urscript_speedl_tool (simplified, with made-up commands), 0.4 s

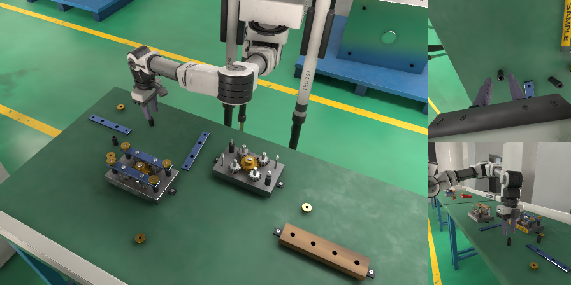R -232 821 926, 1 100 0, -47 0 -88, 34. Base. Camera 887, -1 73 69, 100 1 0

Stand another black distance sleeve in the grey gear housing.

speedl(in_tool([-0.012, -0.003, 0.014, 0.00, 0.00, 0.00]), a=5)
rq_move(176)
set_base([0.000, 0.000, 0.000])
